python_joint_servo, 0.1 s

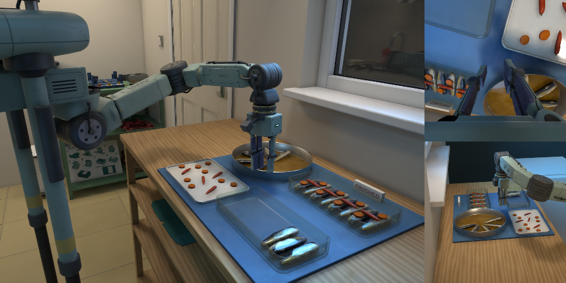R joints -7 106 83 98 -107 -91 -92, 591 -365 86, 0 -7 -100, 0 100 -7, 34. Torso joints 617. Base. Camera -75 -880 451, 63 70 -34, 74 -67 0
arm.servo_j([-0.129, 1.854, 1.442, 1.707, -1.870, -1.590, -1.608])
arm.gripper.move(0.034)
torso.move(0.617)
base.move(0.000, 0.000, 0.000)

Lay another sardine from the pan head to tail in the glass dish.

arm.servo_j([-0.212, 1.863, 1.460, 1.680, -1.877, -1.618, -1.551])
